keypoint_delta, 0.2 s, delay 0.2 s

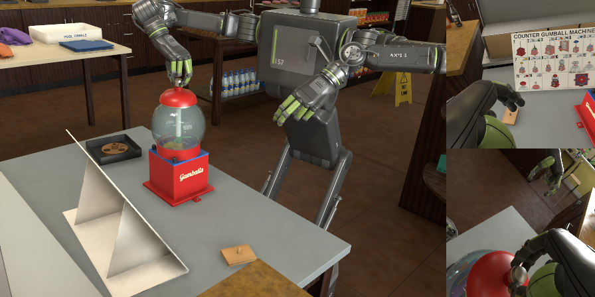R -120 347 1198, 0 100 1, 86 0 -52, 17, tips 14 31 124, 24 63 125, 6 64 125, -10 40 64, -21 39 58. L 191 381 1033, -40 86 31, 60 -1 80, 70, tips 15 -5 125, 24 -89 125, 6 -89 125, -10 -41 66, -21 -39 60. Base. Camera 722, 2 43 90, 100 -5 0

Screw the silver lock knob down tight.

R500500501529499500476499497t504527490i497485495m499488494r500500496l501500497 L500500501497500495503499503t500500500i500501500m500500500r500500500l499500500 B500500500
